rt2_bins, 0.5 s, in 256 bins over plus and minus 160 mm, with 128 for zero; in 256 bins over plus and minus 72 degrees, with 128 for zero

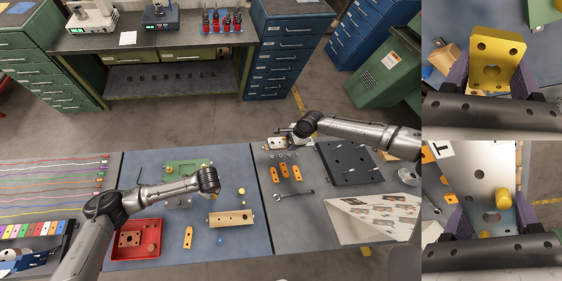R 480 -455 1020, 0 0 -100, 99 -11 0, 58. L 345 -29 979, 0 -1 -100, 79 -61 0, 58. Base. Camera 222 -12 1690, 45 -9 -89, -19 -98 0

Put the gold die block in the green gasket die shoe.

0 128 128 128 128 128 128 125 200 177 128 128 128 164 125 128 128 128
